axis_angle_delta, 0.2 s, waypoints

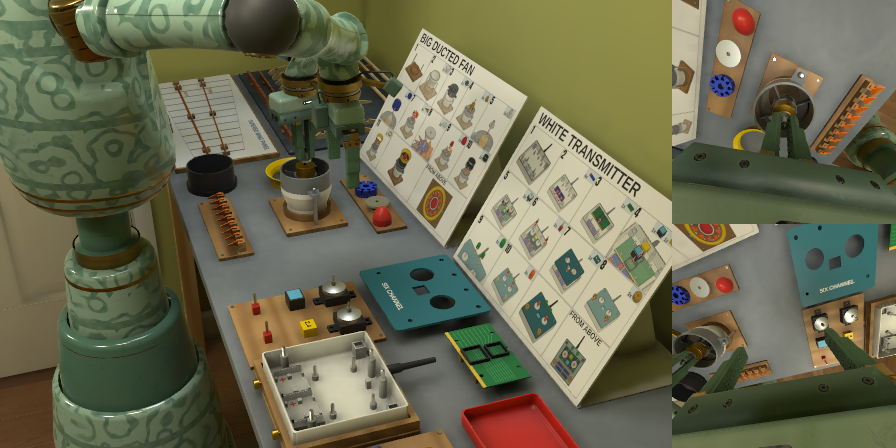R 391 -276 199, 0 -2 -100, -4 -100 2, 108. L 381 -66 133, 0 -1 -100, -98 -20 0, 11. Base. Camera 1 -1579 859, 24 84 -49, 95 -29 -3

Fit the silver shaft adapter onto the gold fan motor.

right position: 0.0 0.0 0.0
left position: 0.0 0.0 -0.5; gripper: 0.7
